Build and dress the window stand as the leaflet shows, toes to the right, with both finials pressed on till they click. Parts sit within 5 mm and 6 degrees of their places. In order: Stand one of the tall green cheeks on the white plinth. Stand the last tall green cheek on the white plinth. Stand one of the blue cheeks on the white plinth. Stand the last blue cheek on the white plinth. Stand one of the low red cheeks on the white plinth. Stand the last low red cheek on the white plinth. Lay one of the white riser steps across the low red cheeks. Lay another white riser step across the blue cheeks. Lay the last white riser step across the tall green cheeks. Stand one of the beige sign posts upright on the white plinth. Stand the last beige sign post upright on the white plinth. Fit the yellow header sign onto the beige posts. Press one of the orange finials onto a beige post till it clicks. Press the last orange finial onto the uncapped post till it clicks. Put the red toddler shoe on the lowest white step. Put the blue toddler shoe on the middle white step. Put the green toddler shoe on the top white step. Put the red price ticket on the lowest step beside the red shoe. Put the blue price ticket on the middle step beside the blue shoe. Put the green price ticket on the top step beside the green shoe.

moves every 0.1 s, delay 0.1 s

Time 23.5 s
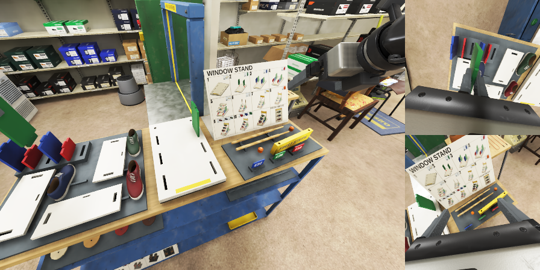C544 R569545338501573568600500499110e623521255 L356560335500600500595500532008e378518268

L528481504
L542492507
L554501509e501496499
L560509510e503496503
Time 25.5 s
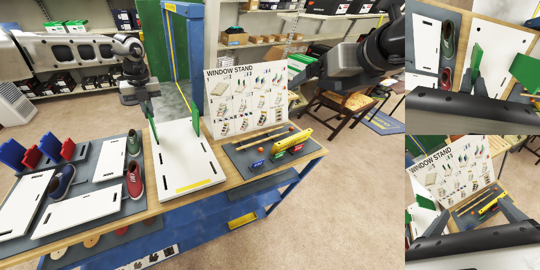C544 R569545338501573568600500499110e623521254 L451585358500600500595500532008e410520299

hold
L499501500
hold
hold
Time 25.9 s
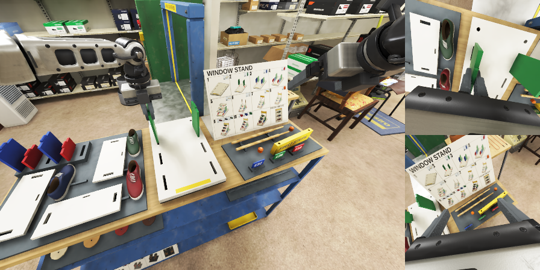C544 R569545338501573568600500499110e623521255 L451586358500600500595500532008e410520299

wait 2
L500500499
hold
L499500499
L499502499
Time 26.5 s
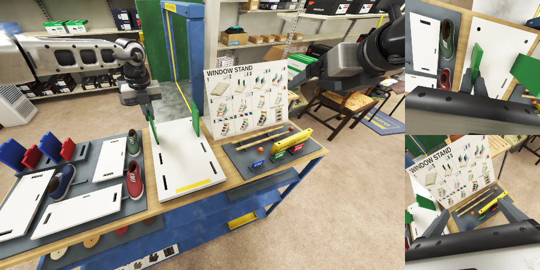C544 R569546338501573568600500499110e623521254 L451586358500600500595500532008e410520299

L499504499
L500505500
L500505500
L501506500
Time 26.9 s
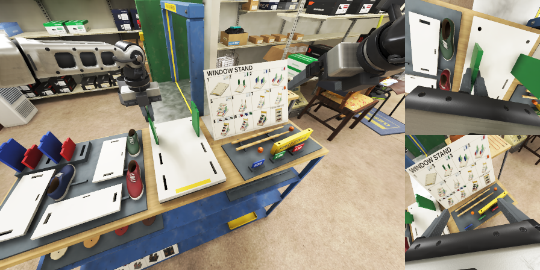C544 R569546338501573568600500499110e623521254 L451588358500600500595500532008e410521299

L500506500
L500506500
L500505500
L500505500
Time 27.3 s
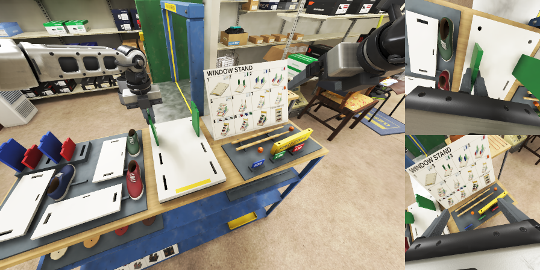C544 R569546338501573568600500499110e623521254 L451591358500600500595500532008e410523300

L500504500
hold
L500501500
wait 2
L500501500500500500512
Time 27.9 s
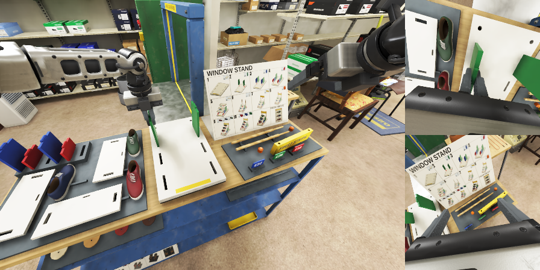C544 R569546338501573568600500499110e623521255 L451592358500600500595500532008e410523300

hold
hold
hold
L500496500
L500488500
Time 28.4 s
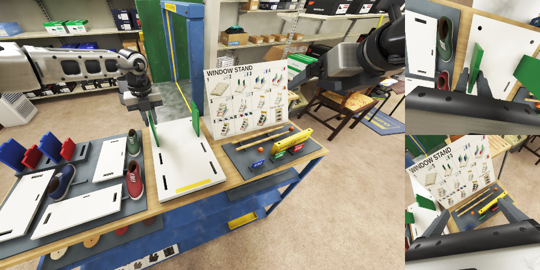C544 R569546338501573568600500499110e623521255 L451592358500600500595500532020e410523300

L500481500
L500476500
L497477499
L489484498
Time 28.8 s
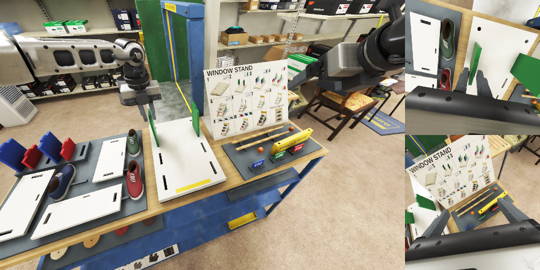C544 R569546338501573568600500499110e623521255 L451583358500600500595500532020e409519299

L477493495500500500505
L461499491
L448502489
L440504488
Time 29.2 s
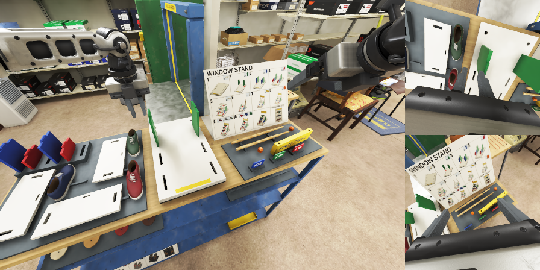C544 R569546338501573568600500499110e623521254 L438580355500600500595500532025e398519292

L440504487e469504474
L444504487e475501476
L446504487e478504477
L444504487
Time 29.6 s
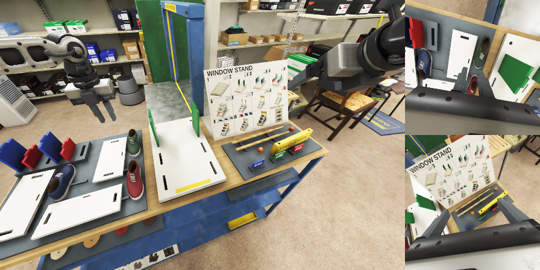C544 R569546338501573568600500499110e623521254 L412582349500600500595500532025e386521280

L440503486
L438503485
L438503485
L439504486
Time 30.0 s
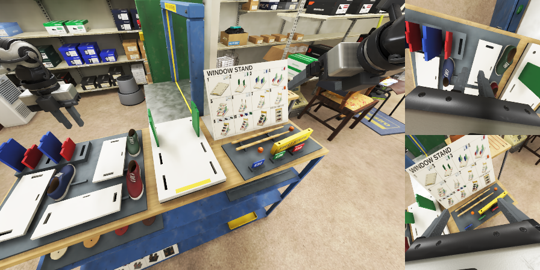C544 R569545338501573568600500499110e623521255 L385584343500600500595500532025e378525270

L445505487499500501500
L457506489
L471506493
L486506497
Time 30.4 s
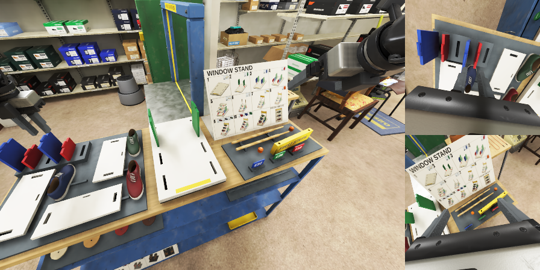C544 R569545338501573568600500499110e623521254 L364586338500600500595500532025e376527268

L496506499
L499504500
hold
hold
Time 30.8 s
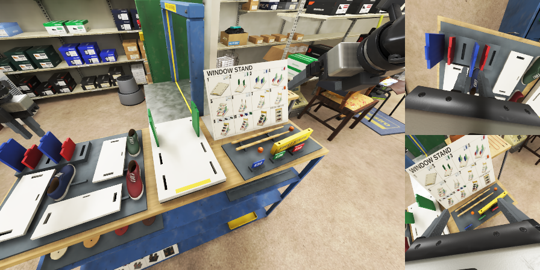C544 R569545338501573568600500499110e623521255 L361588338500600500595501532025e376528268

hold
hold
L501500501
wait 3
L500510500
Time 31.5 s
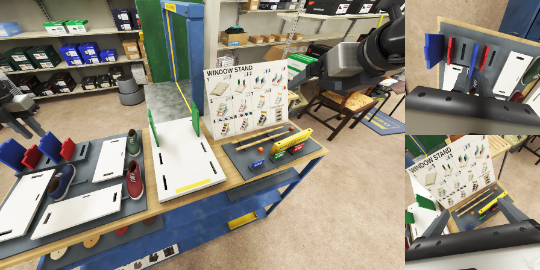C544 R569545338501573568600500499110e623521255 L361588338500600500595501532025e376528268

L500522500e501502502
L500529500
L500529500
L500522499
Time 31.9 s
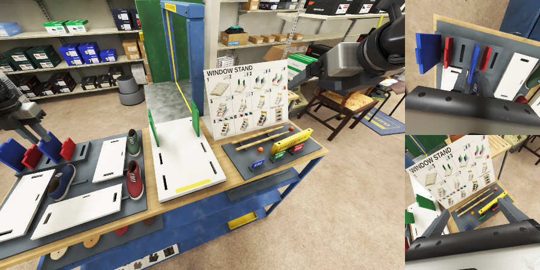C544 R569545338501573568600500499110e623521254 L361598338499600499595501532025e377530269

L500512500500500500476
L500505500
L500502500
hold
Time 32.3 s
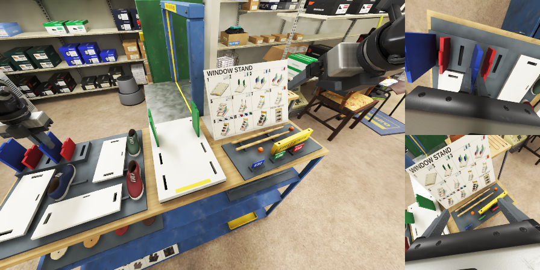C544 R569546338501573568600500499110e623521255 L361602338499600499595501532008e377531270

hold
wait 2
L500494500
L501484500
L501473500
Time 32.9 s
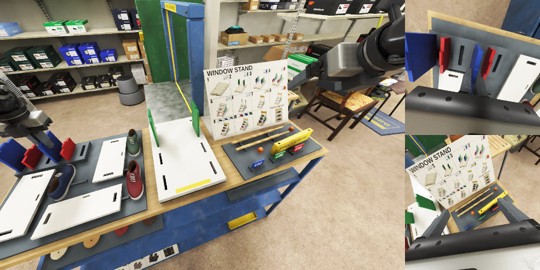C544 R569546338501573568600500499110e623521254 L362599338499600499595501532008e377530269

L503466499
L509457497
L517452494500500499500
L523457492
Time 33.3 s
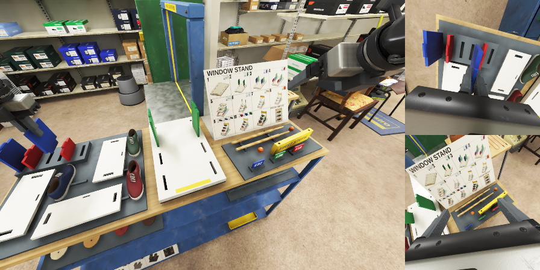C544 R569546338501573568600500499110e623521254 L366581337500600500595500532008e375525265

L529468492
L540479493
L550488494
L557496495e502493502
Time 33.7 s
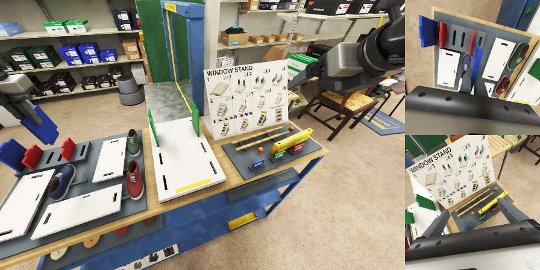C544 R569545338501573568600500499110e623521255 L383571333500600500595500532008e374523262

L562502497
L563506498
L562509499
L562511500
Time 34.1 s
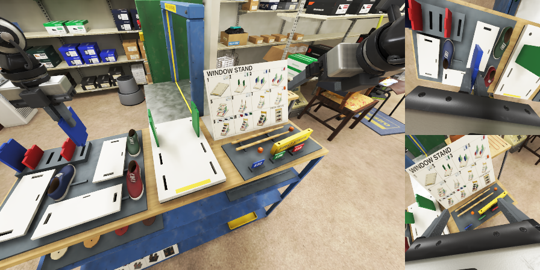C544 R569546338501573568600500499110e623521255 L409573332500600500595501532008e377520268

L562513500e517490525
L562513501
L562511503
L562512505
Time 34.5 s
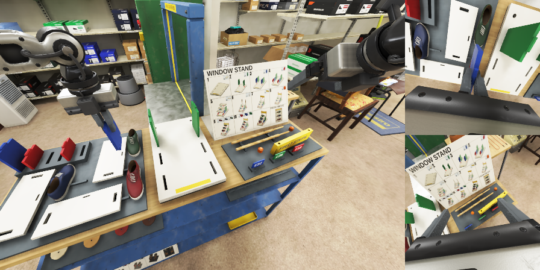C544 R569546338501573568600500499110e623521255 L437578332500600499595501532008e387517281

L561512507
L561511509
L561511511e545498532
L559511514
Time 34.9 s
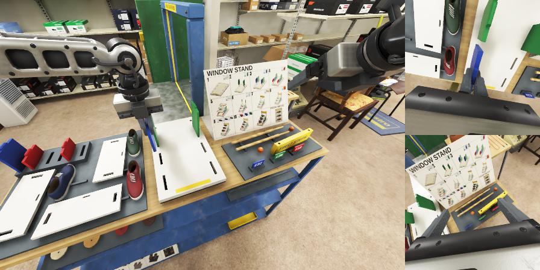C544 R569546338501573568600500499110e623521255 L464584336500600499595500532008e406516296

L558510517
L558510519
L556510520
L548510519
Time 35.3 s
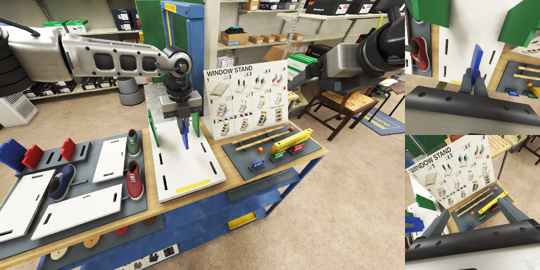C544 R569546338501573568600500499110e623521254 L490588343500600499595501532008e430520306

L538510515
L523512510
L510515505
L502513503
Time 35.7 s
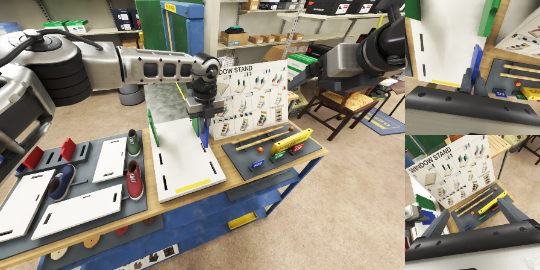C544 R569546338501573568600500499110e623521255 L501594347500600499595500532008e443525308

L499509502
L499506500
hold
L499501500
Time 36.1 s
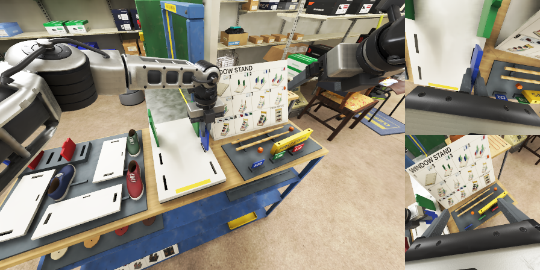C544 R569546338501573568600500499110e623521254 L501597347500600500595500532008e443527308

hold
hold
L500500500
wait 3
L500500499
hold
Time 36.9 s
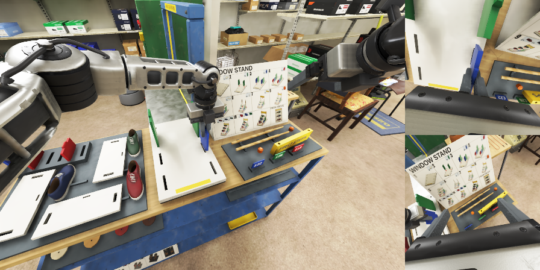C544 R569546338501573568600500499110e623521254 L501597347500600499595500532008e443527308

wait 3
L499501500
L499502500
L500504499
L500506500
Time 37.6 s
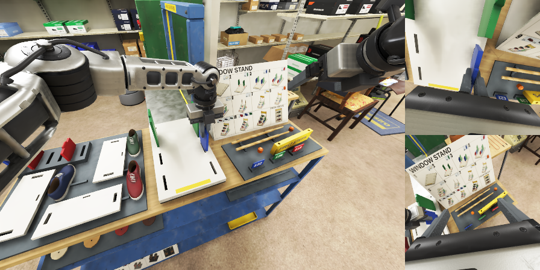C544 R569546338501573568600500499110e623521254 L501598347500600500595500532008e443527308

L500506500
L500505500
L500505500
L500506500
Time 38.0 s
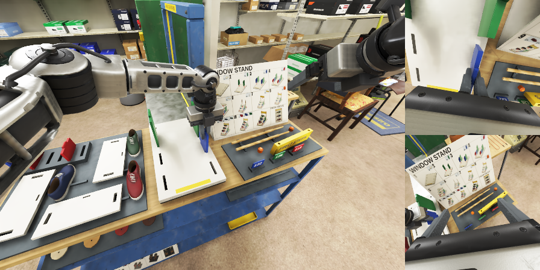C544 R569546338501573568600500499110e623521254 L501600347500600500595500532008e443529308

L500506500
L500506500
L500504500
hold
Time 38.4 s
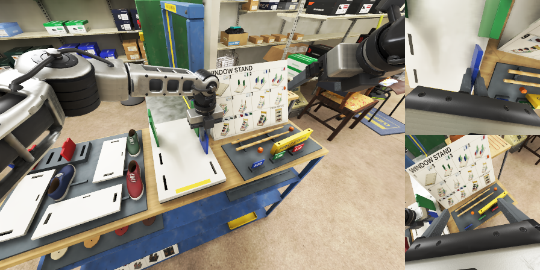C544 R569546338501573568600500499110e623521254 L501603347500600500595500532008e443530308

hold
L500500500500500500513
hold
hold
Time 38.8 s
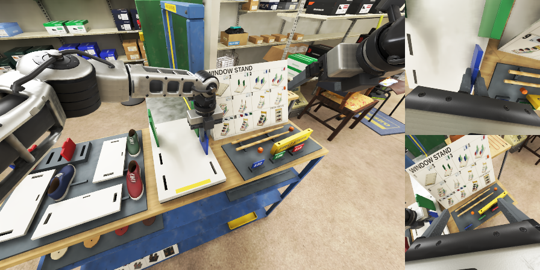C544 R569546338501573568600500499110e623521254 L501603347500600500595500532021e443530308

L500494500
L500485500
L500478500
L499475499
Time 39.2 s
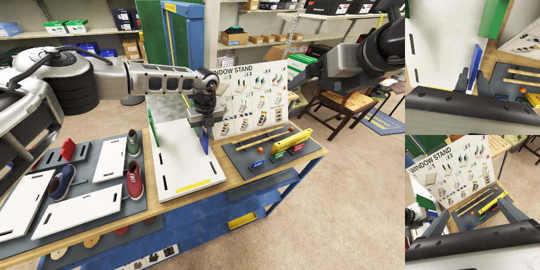C544 R569546338501573568600500499110e623521254 L501599347500600500595500532021e442527308

L492480499501499500500
L483488498502499501504
L468494496503500501500
L454496494503500501500e456487491
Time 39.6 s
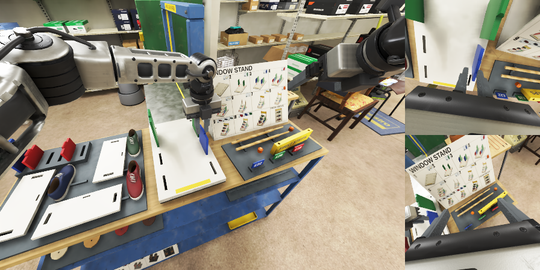C544 R569546338501573568600500499110e623521254 L496591346499600502595500532025e434522307

L444497492504500502500e449488486
L440497491504500502500e447490481
L439498492504500502500e448492477
L439498492505500502500
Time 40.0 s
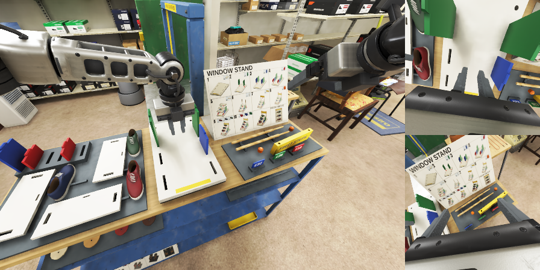C544 R569545338501573568600500499110e623520254 L471590343497600509595500533025e411517299

L439499492505500502500
L439499492505500502500
L439499492504500502500
L439498491504500502500
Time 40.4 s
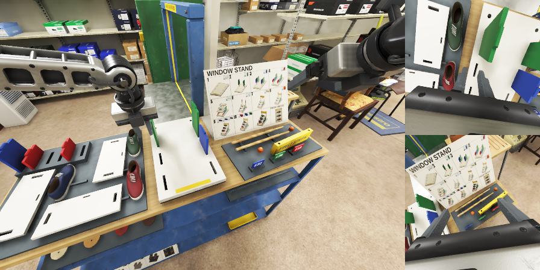C544 R569546338501573568600500499110e623521254 L444589340495598517595499532025e390518284

L439498491505500502500e466506458
L440498492505500502500
L445499492504500502500
L450500493503500502500
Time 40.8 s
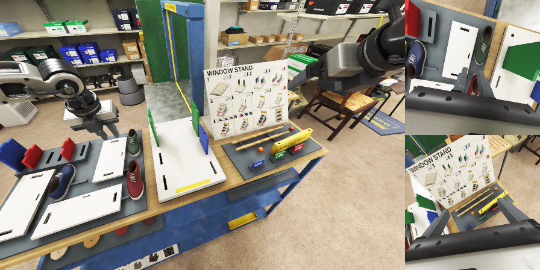C544 R569545338501573568600500499110e623521255 L417588337493597524595499532025e376523265

L452499493503500502500
L451498493
L446497492502499501500
L442497492
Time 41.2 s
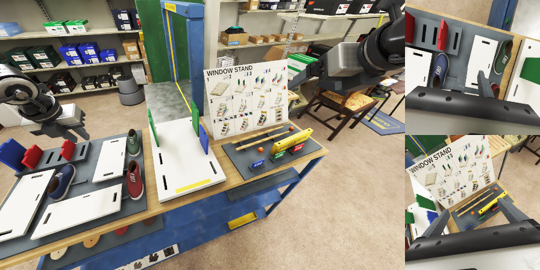C544 R569545338501573568600500499110e623521254 L395588333492596527595499532025e370530251

L439498491501500501500
L439498491501500501500
L439498491501500501500
L440498492501500501500
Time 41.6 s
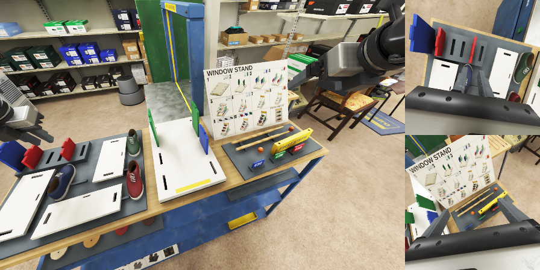C544 R569545338501573568600500499110e623521255 L368586330491595529595499532025e368534241

L441499492502500501500
L443499492
L453500494501500501500
L467502497
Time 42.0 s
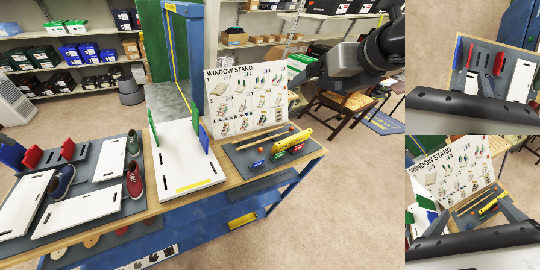C544 R569545338501573568600500499110e623521255 L343586326491594531595499532025e368535240

L482504500
L493505502
L498504502
hold
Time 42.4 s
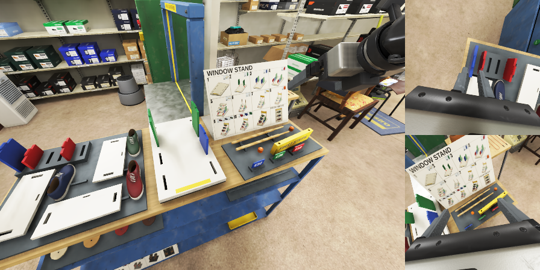C544 R569545338501573568600500499110e623521255 L335588326490594532595499532025e368534242

hold
L500510503
L499521507500500501500
L497528510
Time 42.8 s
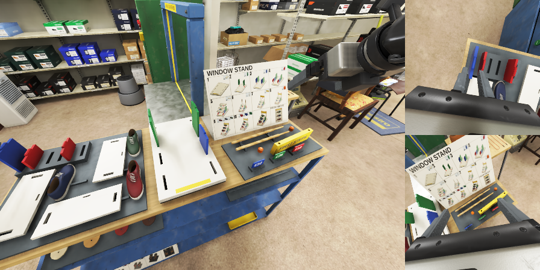C544 R569545338501573568600500499110e623521255 L335591328490594532595500532025e368534244

L497528510
L498521507
L499512504500500500476
L499505502
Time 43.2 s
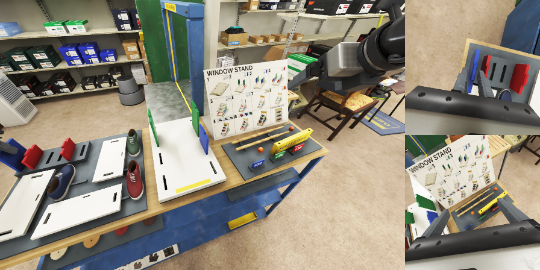C544 R569545338501573568600500499110e623521254 L334602331489594531595500532024e370534250

hold
hold
L500493501
L500484501
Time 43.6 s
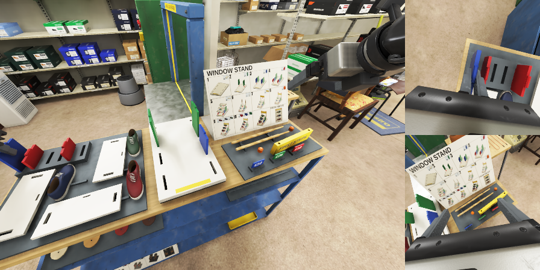C544 R569545338501573568600500499110e623521255 L334602331489594531595500532008e370534250

L501474500
L503467499
L506460498501500500500
L511457498
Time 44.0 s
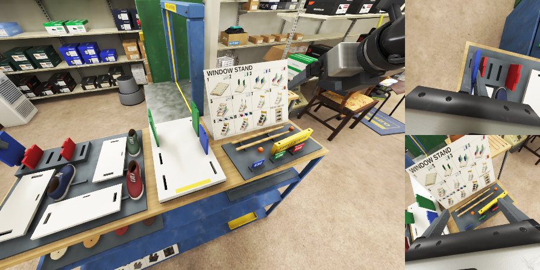C544 R569545338501573568600500499110e623521255 L335589331489594532595500532008e369533247

L516465498
L523476500
L536485501
L549489502
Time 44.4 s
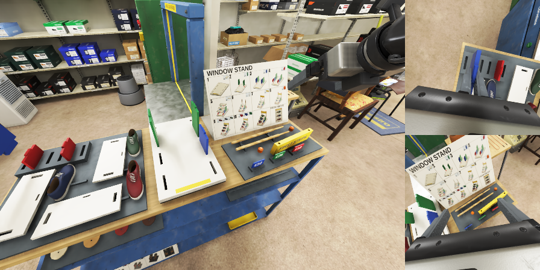C544 R569545338501573568600500499110e623521255 L344576331489594532595500532008e368533243

L558494502
L561499503
L562503504
L563504504
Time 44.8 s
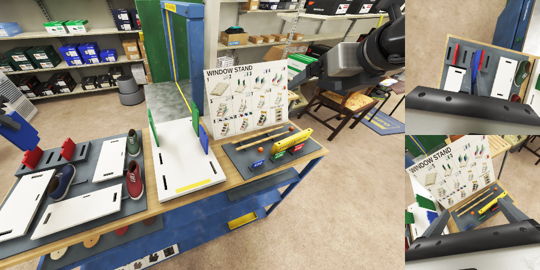C544 R569545338501573568600500499110e623520255 L369574332488594532595500532008e368533243

L563505504e503491515
L563507504e505487521
L562507504
L561507504
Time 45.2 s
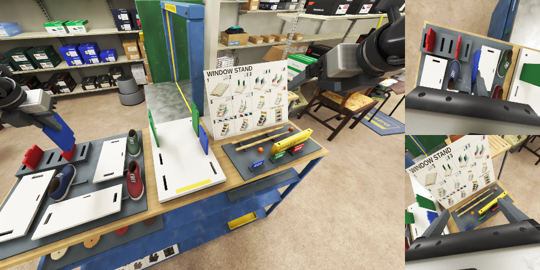C544 R569546338501573568600500499110e623521255 L397576333489594532595500532008e371528253

L562509503
L562510503e518486540
L562510504e522486542
L561512503e528488544
